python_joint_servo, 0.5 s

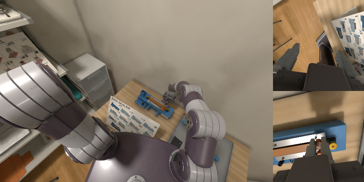R joints -5 46 48 47 -1 39 32, 524 -150 110, -1 -1 -100, -44 -90 1, 15. L joints 63 -14 22 123 0 48 -35, 173 412 390, 0 1 -100, 48 -88 0, 94. Torso joints 797. Base. Camera 15 19 905, 59 13 -80, 22 -97 0
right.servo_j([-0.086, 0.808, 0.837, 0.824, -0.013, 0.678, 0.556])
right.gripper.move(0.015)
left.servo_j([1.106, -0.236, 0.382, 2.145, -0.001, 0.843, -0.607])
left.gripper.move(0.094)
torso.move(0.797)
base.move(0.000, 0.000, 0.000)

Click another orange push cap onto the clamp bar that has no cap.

right.servo_j([-0.099, 0.828, 0.828, 0.811, -0.001, 0.673, 0.552])
right.gripper.move(0.000)
left.servo_j([1.106, -0.235, 0.382, 2.144, 0.000, 0.843, -0.607])
